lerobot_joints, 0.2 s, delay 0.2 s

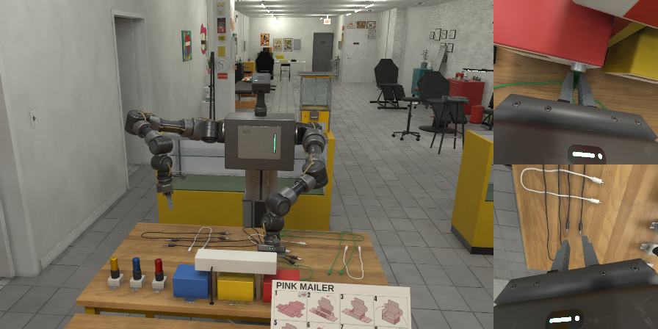R joints 118 60 -128 120 -67 11 36, 419 -387 205, -4 13 -99, 94 34 0, 24. L joints 77 5 -105 56 -54 -21 139, 691 88 39, 42 0 -91, 0 -100 0, 11. Torso joints 841. Base. Camera 2122 130 943, -95 -9 -30, -10 100 0
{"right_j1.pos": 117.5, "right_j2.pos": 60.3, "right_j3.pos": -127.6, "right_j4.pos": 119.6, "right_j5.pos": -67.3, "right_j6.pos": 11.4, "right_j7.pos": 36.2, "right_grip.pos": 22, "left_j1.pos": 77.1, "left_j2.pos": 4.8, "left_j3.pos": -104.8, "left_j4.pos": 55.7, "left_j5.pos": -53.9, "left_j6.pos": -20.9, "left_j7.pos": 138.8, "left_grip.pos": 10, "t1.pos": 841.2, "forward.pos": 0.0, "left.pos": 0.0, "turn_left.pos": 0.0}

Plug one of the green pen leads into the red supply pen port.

{"right_j1.pos": 117.3, "right_j2.pos": 60.0, "right_j3.pos": -127.6, "right_j4.pos": 119.0, "right_j5.pos": -67.1, "right_j6.pos": 11.6, "right_j7.pos": 35.9, "right_grip.pos": 22, "left_j1.pos": 76.9, "left_j2.pos": 3.2, "left_j3.pos": -105.1, "left_j4.pos": 50.7, "left_j5.pos": -52.6, "left_j6.pos": -18.9, "left_j7.pos": 136.2, "left_grip.pos": 0, "t1.pos": 841.1, "forward.pos": 0.0, "left.pos": 0.0, "turn_left.pos": 0.0}
